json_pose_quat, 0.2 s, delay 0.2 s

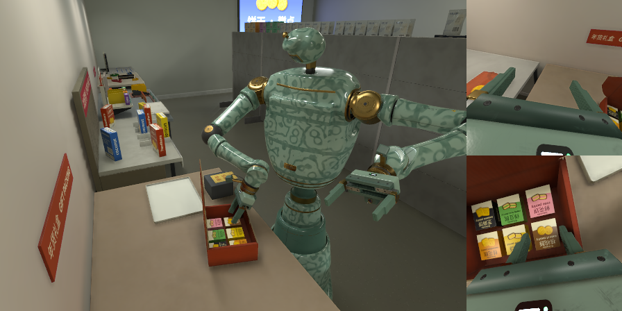R 426 -77 59, 38 -28 -88, -61 -79 -1, 59. L 514 381 355, 97 -12 -22, -16 -96 -21, 110. Base. Camera 1104 552 742, -67 -62 -42, -67 74 -1
{"right": {"position": [0.426, -0.077, 0.059], "rotation": [0.075, 0.917, -0.316, 0.231], "gripper": 0.059}, "left": {"position": [0.514, 0.381, 0.355], "rotation": [0.028, -0.770, 0.130, -0.624], "gripper": 0.110}, "base": [0.000, 0.000, 0.000]}

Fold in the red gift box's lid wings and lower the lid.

{"right": {"position": [0.426, -0.078, 0.115], "rotation": [0.079, 0.916, -0.320, 0.228]}}
